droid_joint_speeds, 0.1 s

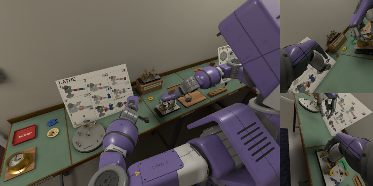R joints 105 25 -97 113 50 -59 52, 441 72 75, 0 -1 -100, 68 73 -1, 17, tips 13 31 125, 24 63 126, 6 62 125, -11 43 56. L joints 49 84 -43 121 52 -15 23, 495 263 121, 41 -18 -89, -76 47 -44, 11, tips 15 -28 124, 16 -65 125, 7 -44 74, -10 -40 66. Torso joints 446. Base. Camera 1 477 713, 67 -33 -67, -44 -90 0

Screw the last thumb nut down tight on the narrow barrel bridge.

[0.23, 0.05, -0.22, -0.48, 1.70, 0.81, -2.58, 0.76, 0.000, 0.000, 0.000, 0.000, 0.000, 0.000, 0.000, 0.000, 0.000, 0.010, -0.012, 0.033, 0.00, -0.01, 0.01, 0.01, -0.01, -0.02, 0.01, 0.88, 0.000, 0.000, 0.000, 0.000, 0.000, 0.000, 0.000, 0.000, 0.000, 0.000, 0.000, 0.000, -0.001, 0.000, 0.000, 0.00]
